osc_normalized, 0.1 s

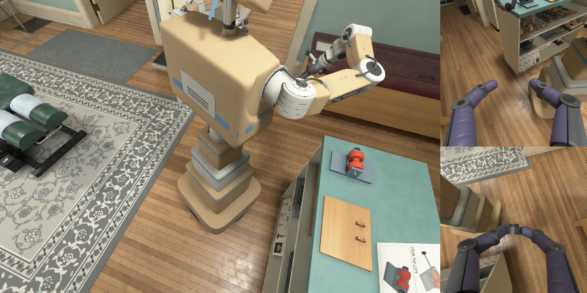R 443 -85 996, -9 49 -87, 98 18 0, 19, tips 0 -18 145, 0 18 146. L 442 252 997, -3 -82 -57, -100 4 -1, 51, tips 0 34 146, 0 -34 147. Base. Camera -438 -475 1656, 38 42 -82, 75 -66 2

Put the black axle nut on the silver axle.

[-0.002, 0.004, 0.001, 0.000, 0.000, 0.000, 0.93, 0.000, 0.000, 0.000, 0.000, 0.000, 0.000, -0.002, 0.005, 0.000, 0.000, 0.000, 0.000, 0.20, 0.000, 0.000, 0.000, 0.000, 0.000, 0.000, 0.010, -0.017, -0.021]
